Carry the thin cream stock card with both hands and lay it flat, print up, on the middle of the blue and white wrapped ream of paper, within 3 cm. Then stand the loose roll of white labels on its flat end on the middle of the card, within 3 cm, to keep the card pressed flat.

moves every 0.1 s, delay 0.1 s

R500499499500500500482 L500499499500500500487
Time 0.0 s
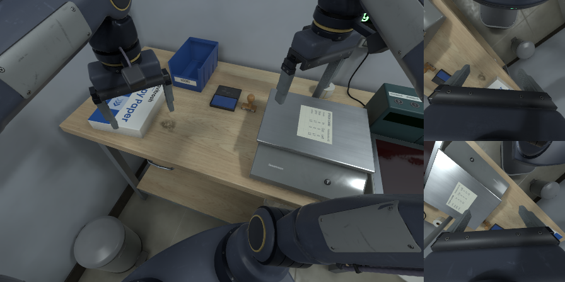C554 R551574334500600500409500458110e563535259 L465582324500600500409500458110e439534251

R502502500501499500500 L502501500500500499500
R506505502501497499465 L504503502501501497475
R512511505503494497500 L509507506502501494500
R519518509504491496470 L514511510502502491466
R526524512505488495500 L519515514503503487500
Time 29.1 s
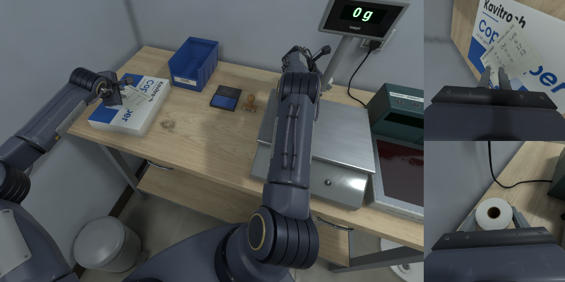C554 R621636430579558519524499403072e552580345 L412631401498572569515568429025e387594284

R452480511501491500500 L469494458500500499508e469496459
R448482511501491500500 L467496456e471498458
R447483510500490500500 L466496456500501500508e475498458
R446485508500490500500 L466496456
R447486507500490500500 L467496456500500500508
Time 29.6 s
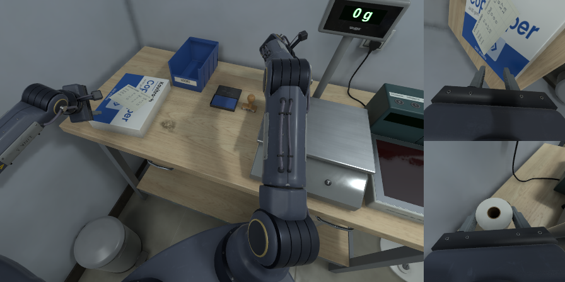C554 R597628436575558532539500408072e543572342 L397629381498572569515569429042e375591265

R446487506500490500500 L467495456
R448487503500490500500 L469496458
R446487502500490500500 L471496462e490505461
R446487501500490500500 L476497468e493506469
R447488499500490500500 L483498477e496504477
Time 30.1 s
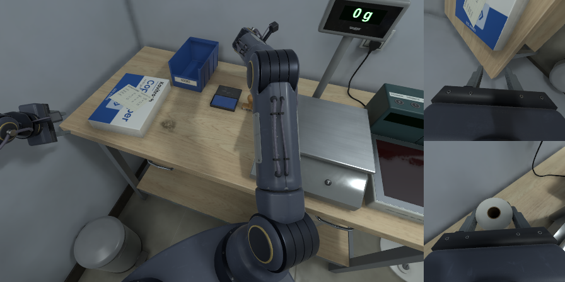C554 R568620440568558545556499417072e533565338 L380627359498572569515569429050e367590241

R446488497500490501500 L489498485e498502486
R447488496500490501500 L495499493e499502494
R447488495500490500500 Le500500499
R446489493500490500500 L501499499
R445489491500489500500
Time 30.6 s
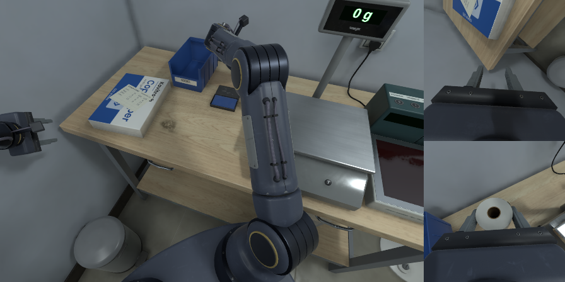C554 R535614438557558558572500431072e523558331 L374626352498572569515569429050e366591233

R448490490500490500500
R448491489500490500500
R446493488500490500500
R446494487501490500500
R447495487501490501500
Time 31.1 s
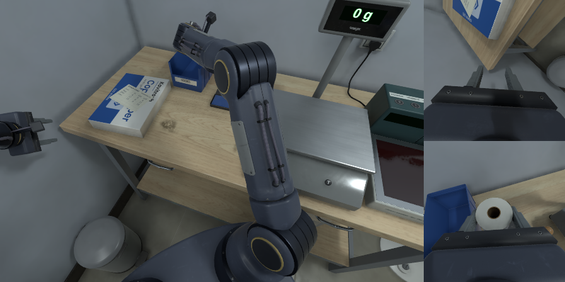C554 R506609433545558568584499446072e514556325 L374626352498572569515568429050e366591233

R447496486500489501500
R446498485500489500500
R447500484500489500500
R449502485500490500500
R449504485500490500500
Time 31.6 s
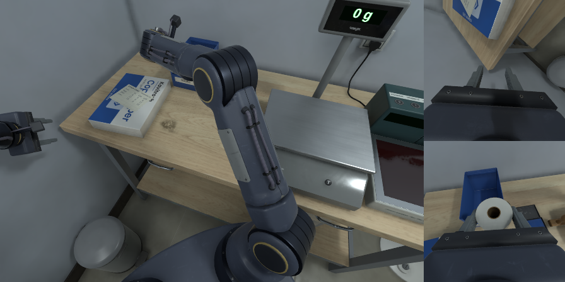C554 R477609426530558576593500463072e506556321 L374626352498572569515568429050e366591234

R447507484500490500500
R449509484500490501500
R448513484500489501500
R450515485500490500500
R453518486500491500500
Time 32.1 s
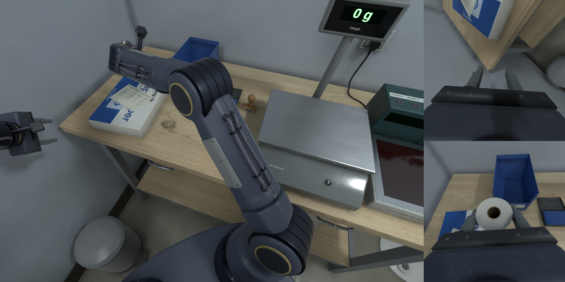C554 R447614418515559580598500482072e494563319 L374626352498572569515568429050e366591234

R456521487500491501500
R460523488501492501500
R466524490501493500500
R474523493500494500500
R481521495500496500500
